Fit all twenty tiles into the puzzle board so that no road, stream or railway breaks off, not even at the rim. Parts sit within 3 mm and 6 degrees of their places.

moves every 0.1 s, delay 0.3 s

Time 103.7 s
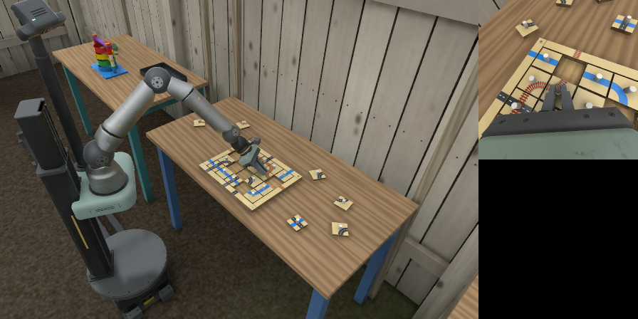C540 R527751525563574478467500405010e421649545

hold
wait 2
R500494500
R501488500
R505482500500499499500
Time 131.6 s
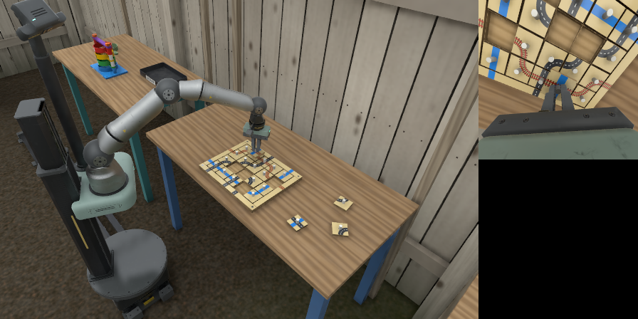C540 R519740548500600500405500531010e431658539

R524504452500499499500
R518508463
R512511475
R507514487499500500500
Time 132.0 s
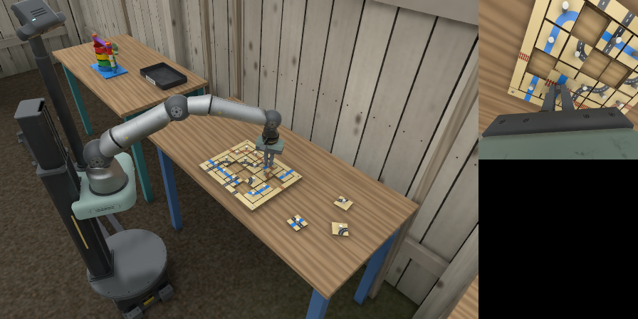C540 R531740524500600500405500530010e441668526

R503514495
R501511500
R500507500
hold
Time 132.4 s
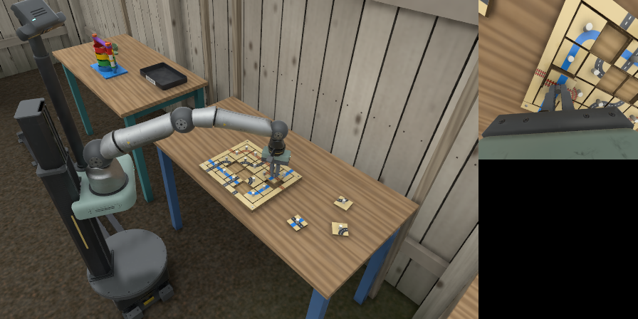C540 R536745514500600500404500529010e446677518

hold
hold
R500502500
R500505500
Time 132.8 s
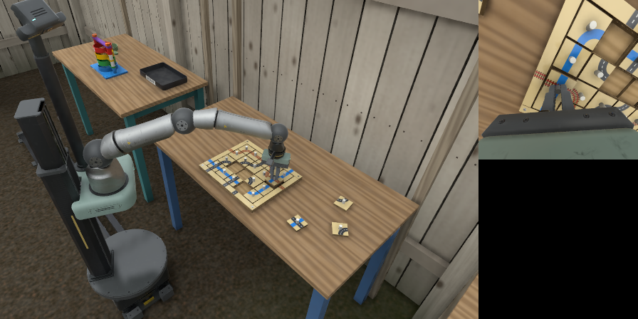C540 R536748514500600500404500529010e446678518

R501508500
R501509500
R500508500
R500506500
hold
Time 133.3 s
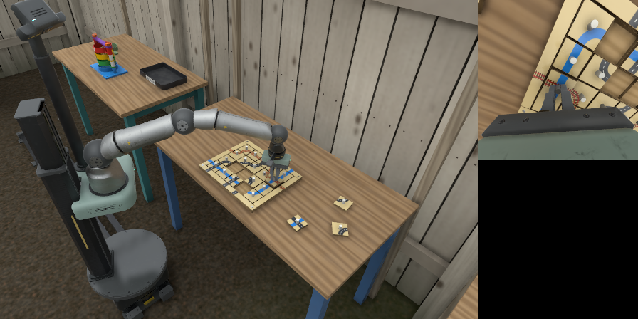C540 R536750514500600500404500529010e447679518

R500502500500500500520
hold
hold
hold
